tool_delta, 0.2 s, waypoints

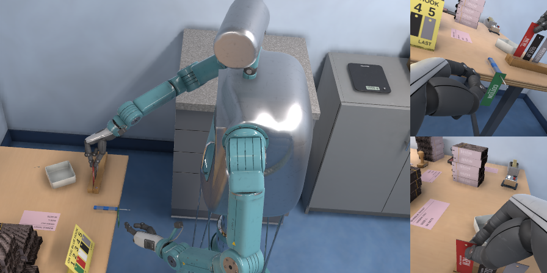R -299 1338 1280, -9 84 -54, -99 0 15, 0, tips 15 40 124, 17 50 125, 6 44 68. L -103 1457 1103, -10 47 88, 99 0 11, 0, tips 33 -78 95, 29 -109 122, 5 -40 64. Base. Camera 2210, 5 68 73, 100 -7 0

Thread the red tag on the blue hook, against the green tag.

R514489483500500500500t501510497i502490497m500500497 L500500501t501500501i500500500m500501501 B500500500
